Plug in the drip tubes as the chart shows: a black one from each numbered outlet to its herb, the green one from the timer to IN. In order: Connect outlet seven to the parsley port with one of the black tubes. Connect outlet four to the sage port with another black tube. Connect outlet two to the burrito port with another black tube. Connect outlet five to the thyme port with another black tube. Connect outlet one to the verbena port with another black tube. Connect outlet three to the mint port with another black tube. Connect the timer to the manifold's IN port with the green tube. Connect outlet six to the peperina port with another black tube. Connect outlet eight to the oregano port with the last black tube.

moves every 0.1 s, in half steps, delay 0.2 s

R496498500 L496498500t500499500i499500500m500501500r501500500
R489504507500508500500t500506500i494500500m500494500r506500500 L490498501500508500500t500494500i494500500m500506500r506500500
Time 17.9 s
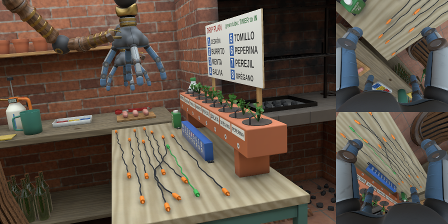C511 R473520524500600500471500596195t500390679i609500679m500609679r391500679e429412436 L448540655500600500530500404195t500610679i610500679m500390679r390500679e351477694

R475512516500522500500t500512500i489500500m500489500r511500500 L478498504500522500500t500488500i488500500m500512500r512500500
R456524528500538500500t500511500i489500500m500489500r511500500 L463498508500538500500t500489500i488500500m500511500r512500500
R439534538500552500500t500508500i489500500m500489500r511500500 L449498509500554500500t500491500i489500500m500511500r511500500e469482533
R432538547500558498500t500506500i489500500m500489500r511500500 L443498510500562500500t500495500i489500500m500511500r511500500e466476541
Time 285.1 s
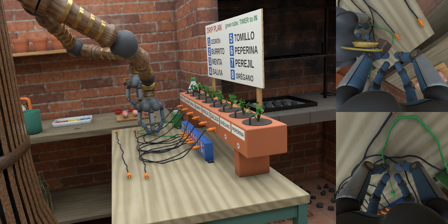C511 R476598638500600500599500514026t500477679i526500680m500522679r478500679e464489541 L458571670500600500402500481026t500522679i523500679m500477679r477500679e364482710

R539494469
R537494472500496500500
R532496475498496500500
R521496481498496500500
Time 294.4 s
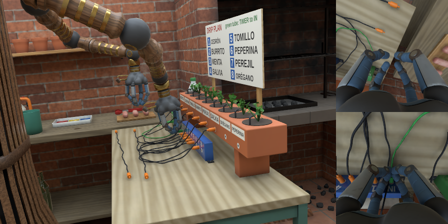C511 R502597617516599504554488584002t500489677i509499676m501510676r489497677e477482521 L454569684500600500403500524026t500522679i523500679m500477679r477500679e359470715

hold
R512496498501500496500
R516496497501500494500
R520496498502502491500
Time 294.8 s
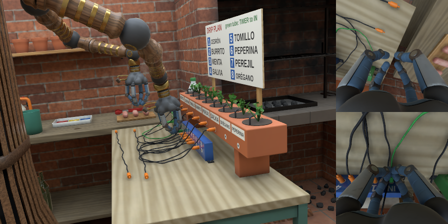C511 R503597617517598504553487584001t500489677i509499676m502510676r490497676e477482521 L454569684500600500403500524026t500522679i523500679m500477679r477500679e359470715

R524496499502502489500
R522498499502500491500
R524496499502500491500
Rt500525482m498467473
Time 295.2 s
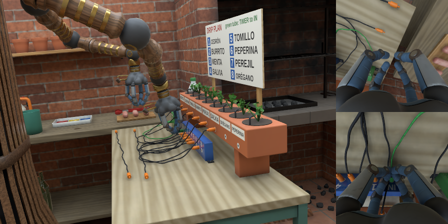C511 R504597618522598505553484583001t500488677i509498676m502509676r490496676e477482521 L454569684500600500403500524026t500522679i523500679m500477679r477500679e359470715

hold
hold
R511496494t500521486i473502480m498473480r528504479e503492505 L499500488500490500500
R500496492t500519488i476502483m498476483r525504482 L497504478500478500500
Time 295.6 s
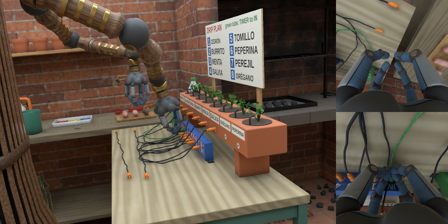C511 R504597618523597505552483584001t500488677i509498676m502509676r490496676e477482521 L454569684500600500403500524026t500522679i523500679m500477679r477500679e359470715

R498496492t500512492i484502489m498484489r517504488 L495506466500468500500
R501496494t500499498i500502498m498500497r501504497 L493506458500458500500e499532488
Rt500490502i512502503m498512502r489503502 L493506457500454500500
R503496495t500489503i514502504m498513503r488503503 L493506457500454500500
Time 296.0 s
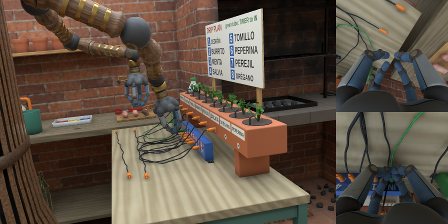C511 R504597617524597505552482583002t500488677i509498676m502510676r489497677e478482520 L454570679500600500400500505026t500522679i523500679m500477679r477500679e359475713

Rt500491502i514502504m497513503r488503503 L493508457500454500500
R498496498m497511503r494501501 L495510456500454500500
R493488497t500499500i502500500r498500500 L495510458500454500500
R489474496i498500500m499502501 L496508460502454500500
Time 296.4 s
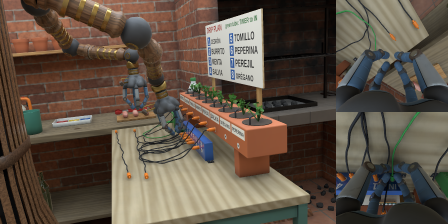C511 R504597617525597505552482583026t500477679i524500679m501523678r478500679e478482519 L453572670500600500405500469026t500522679i523500679m500477679r477500679e358485708

R485454495499500506500t500501500m501497500 L494506460502454500500e503542475
R478436492497502513500 L494508460500456500500e502542473
R475424487496504519500m501496499r501500500 L496510460500456500500e502544469
R474422481495508526500 L496514460500458500500
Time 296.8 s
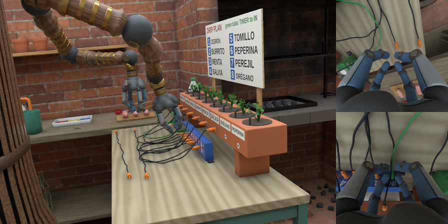C511 R502589616522597505553484583029t500477679i523500679m499526680r477500678e481477516 L452575662500600500422500438026t500522679i523500679m500477679r477500679e357495702

R472446457496520521500e515482466 L493534458500470500500
R474474434499532513500e511498447 L491554459500482500500
R474492417499540506500e506512431 L490568463502492500500
R473498412499544504500e500518424 L491574467
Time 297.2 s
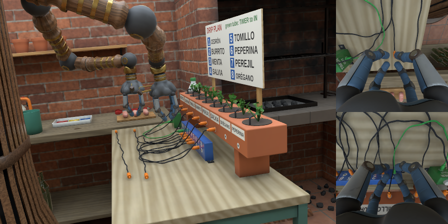C511 R495576610508600501564494577026t500477679i523500679m500523679r477500678e484473507 L451581653500600500441499419026t500522679i523500679m500477679r477500679e356505695

R473500412499546504500e496520423 L493560477
R476500413499546504500e492520422 L496536491
R475502411499546504500e489520420 L495516497
R477502411498546502500e485520417
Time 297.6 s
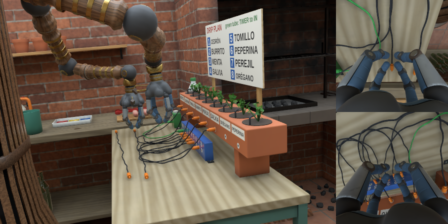C511 R490575591506600500586495551026t500477679i523500679m500523679r477500678e484477488 L450595648500600500443500418026t500522679i523500679m500477679r477500679e356509690

R477500411500544502500e478522417
R479500410501544504500e474522416
R479502410501544504500e470520416
R479502410500544502500e464520418 L500498498
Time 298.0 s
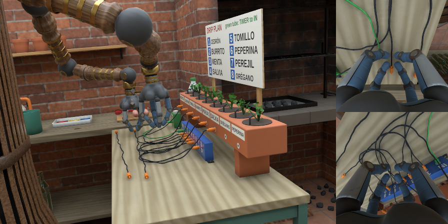C511 R485576572504600499598497519026t500477679i523500679m500523679r477500678e479482468 L450596648500600500443500418026t500522679i523500679m500477679r477500679e356510690

R479500410500546502500e460518416
R479500410500546502500
R481500408500544502500
R481502408500544502500e444514420
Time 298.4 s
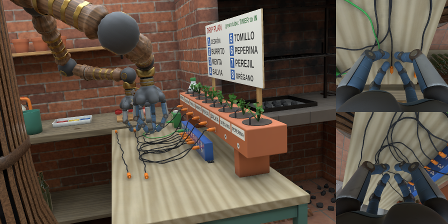C511 R481576552502600500599498484026t500477679i523500679m500523679r478500678e469486448 L450596648500600500443500418026t500522679i523500679m500477679r477500679e356510690

R481504410500544502500e443508422
R482510414500540502500
R483530428498528502500
R484554444498516500500
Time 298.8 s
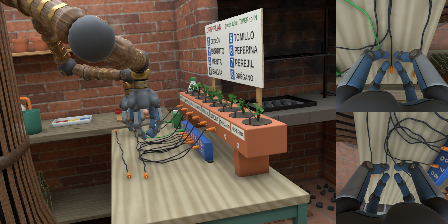C511 R477577532501600501588500452026t500477679i523500679m500523679r478500678e455489429 L450596647500600500443500418026t500522679i523500679m500477679r477500679e356510690

R489570457
R491572467e475516489
R494556479500500500500e487510499
R496536491
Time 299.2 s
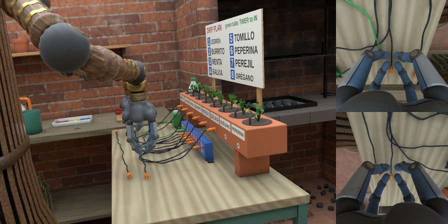C511 R474590521500600500582500443026t500477679i523500679m500523679r478500678e446493423 L450596647500600500443500418026t500522679i523500679m500477679r477500679e356510690

R498516498
R498504498
hold
hold
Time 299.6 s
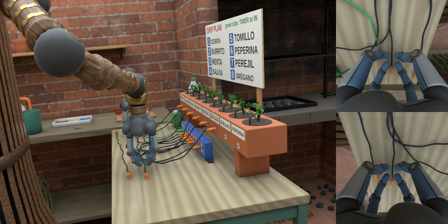C511 R474597519500600500582500443026t500477679i523500679m500523679r478500678e445495424 L450596647500600500443500418026t500522679i523500679m500477679r477500679e356509690

hold
R501502487 L496502511
R503506477 L495506524
R504510471500502500500 L492512532
R504516471 L492516532
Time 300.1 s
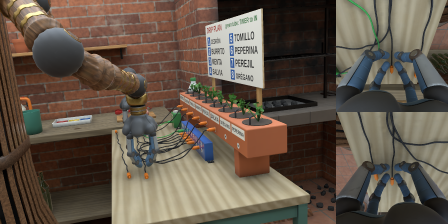C511 R475597516500600500582500443026t500477679i523500679m500523679r478500678e444494422 L449597650500600500443500418026t500522679i523500679m500477679r477500679e355509691

R502520479 L494520522
R500522492 L498522509
R498518498 L498518500
R498512500 L498512498
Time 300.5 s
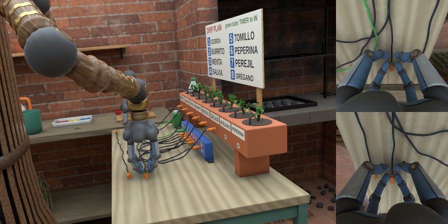C511 R475602512500600500581500442026t500477679i523500679m500523679r478500678e442495420 L449602655500600500443500418026t500522679i523500679m500477679r477500679e353509691

hold
R498506498t500502500i497499500m500498500r502500500 Lt500498500i498500500m500503500r502500500
Rt500504500i495499500m500496500r504500500e509498504 Lt500496500i495500500m500505500r504500500
Rt500504500m500496500 Lt500496500r504500500
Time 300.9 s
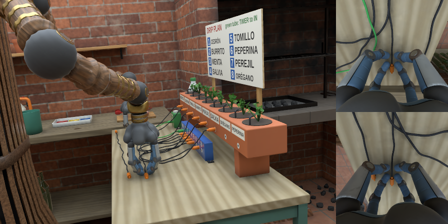C511 R475603512500600500582500442024t500478679i522501679m500522679r478500678e441495421 L449602655500600500443500418024t500522679i522500679m500477679r477500679e353509691

Rt500504500i495500500m500496500r504500500 Lt500496500i495500500m500505500r505500500
Rt500504500i496500500m500496500r504500500 Lt500496500i495500500m500505500r505500500
Rt500504500m500496500r504500500 Lt500496500
Rt500501499i498500499m500498499r501500499 Lt500499500i498500499m500502499r502500499
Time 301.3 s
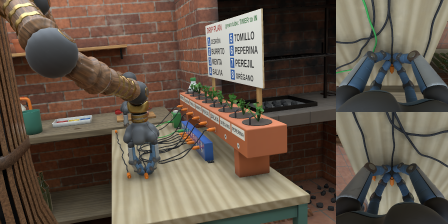C511 R475603512500600500582500442014t500483678i516500679m500517678r483500678e442495421 L449602655500600500443500418013t500517678i517500679m500484679r483500679e353509691

Rt500504497i492500496m500493496r507500496 Lt500495498i492500496m500508496r508500496
Rt500508496i487500493m500488493r512500493 L498506498t500492496i487500493m500513493r513500493
Rt500509496i486500493m500487493r514500493 Lt500491495i486500492m500514492r514500492
L498504500500498500500i488500493
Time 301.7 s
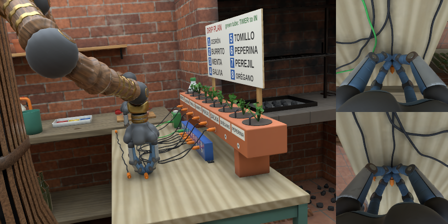C511 R475603512500600500582500442007t500487677i511500677m500514677r486500677e442495421 L448603655500600500443500418006t500513678i512500677m500487678r486500677e353509691

Lr512500493
hold
hold
hold
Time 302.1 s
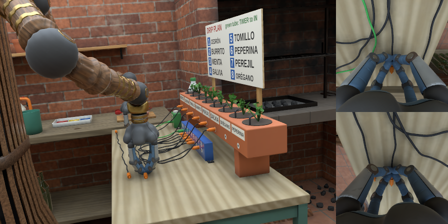C511 R475603512500600500582500442005t500488677i510500677m500513677r487499677e442495421 L448603655500600500444500417005t500513677i512500677m500488677r487500677e353509690

R500498498t500513492i479500486m500479487r521501487 L500500500t500486491i479500486m500522486r522500486
R500492498t500522485i468500475m500468476r532501476 L498494500t500477484i468500475m500534474r533500475
R498474498t500523483i466500472m500466473r534501473 L496476499t500478485i469499476m499533475r532500476
R493454497t500523484 L493454497t500483489i477499484m499525483r524499484
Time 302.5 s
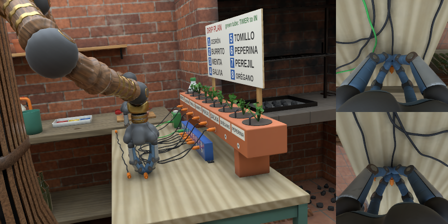C511 R475602512500600500582500442002t500489676i509500676m502511676r490498676e442494421 L449602655500600500444500417004t500513677i510501676m501488677r488501677e353509691

R480434494500498500500i467500473m498467474 L482432492500502500500t500489493i486498491m498516490r515498491e492478520
R469420490500496500500 L470418484500504500500t500488493i484498490e485472524
R458410484500492500500 L459408470500508500500r515498490e482470522
R452406477498486500500 L452404457500512500500t500486491i480498487m497521486r519498487
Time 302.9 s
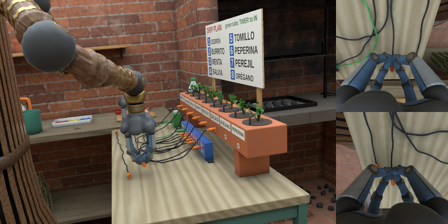C511 R472589511500600500582500443001t500490676i509500676m502511676r490498676e442489415 L445589653500600500443500418003t500512677i510502676m503490676r489502676e350505694

R455410471498480500500t500522484e502436461 L455408442500518502500t500483489i476498484m498525483r523498484
R463418469498476502500e507430464 L465418430502524502500t500480487i473498480m498528480r527498480
R486436464498468502500 L494438413502532502500t500478485i470498477m498531476r530498477
R508456461498458500500 L520456400500540502500t500475482i467498472m498534472r533498473
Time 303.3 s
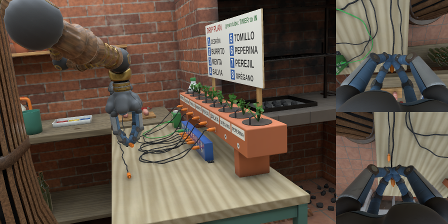C511 R463569505501600500590499455001t500490676i509500676m502511676r490498676e441475406 L436569641501600501432501426002t500512677i510502676m502490676r490502676e349499698

R520466459498454500500 L533466393500544502500
R522468461498454500500 L535468393500544502500t500478484i469498476m498532476r530498477
R520468461498456500500e509422484 L533468395502542502500t500483489i476498483m498525483r523498484e632512468
R520468461498458500500e507422484 L532470399502540500500t500488493i484498490m498517489r515498490e629506461
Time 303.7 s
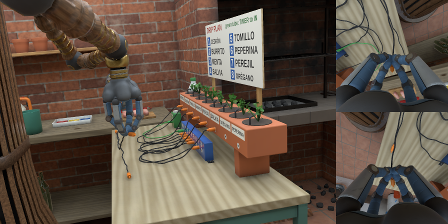C511 R466561497502600499599498488001t500490676i508500676m502511676r490498675e442459401 L442560619500600502413501451002t500512677i509502676m502490676r490502676e374503695

R531470463500458500500e506428489 L541480403500540498500t500490494i486498492m498515491r513498492e621502452
R542472467500458500500e507434494 L552490409500540498500i486499491e616498447
R552474467500458498500e510438500 L563498413500540498500t500488492i483499488m498518488r517498489e614492441
R559476467500458498500 L570500414500540498500t500485491i479499486m498522485r521498486e610486438
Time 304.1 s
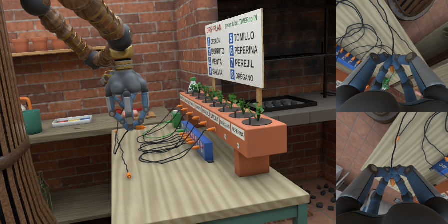C511 R473554489502600499598498521002t500490676i508500676m501511676r490498675e443443398 L452556597501600503402502481003t500512677i510501676m502489677r490502676e402503685

R563476468500456498500 L573502411500540498500t500481488i475499482m498527481r525498482e606480433
R563474468500456498500 L575502411500542498500t500479485i471499478m498530477r529498478e602474430
R562474466500456498500 L577502410499544496500t500476483i468499475m498534474r532498475e595468429
R564472466500454498500 L579500410497544496500t500475482i467499473m498535472r533498473e587466427
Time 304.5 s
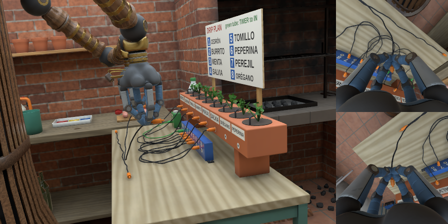C511 R488549481503600499586497552002t500490676i508500676m501511676r490498675e445430399 L469556577502600504401501512002t500512677i509501676m502489677r490502676e426499669

R570484471500458498500 L577512420497538496500e571470430
R576504480500464498500 L570534436497532496500e552480438
R584530491500474498500 L566562455497526495500e530496449
R590554501500482498500 L560588475497518496500e513510456
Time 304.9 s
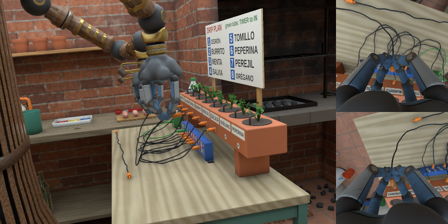C511 R504547474504600501565497576002t500490676i508500676m501511676r490498675e448424401 L485560559503600503409501541002t500512677i509501676m502490676r490502676e443492653

R592568509500486498500 L557602488497512496500e505518458
R588572510499490496500 L554604493497508496500e501522457
R571572508499494496500 L547594498499506496500e500520459
R551568508499496496500 L540580506e499518465
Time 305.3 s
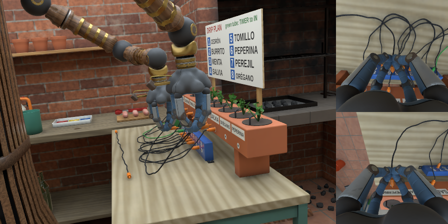C511 R525561475504600502556496583002t500490676i508500676m501511676r490498675e459436410 L498581553503600502414502550002t500512677i509501676m502490676r490502676e445495642

R532554508 L531558510e499512478
R518534506 L521536512497500496500
R507516505 L512518510
L504506507t500478485i470499477m498532476r530498477
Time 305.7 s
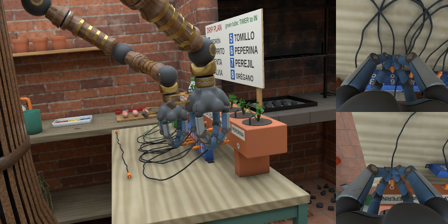C511 R534573476505600502554496584002t500490676i508500676m501511676r490498675e464446417 L506595553504600502415502552002t500512677i509501676m502490676r490502676e446498636

Lt500483489i477499484m498525483r522498484
Lt500489494i485499491m498517490r515498491
L498498502500500498500t500490494i486499492m498516491r514498492
Li486499491m498516490r514498491
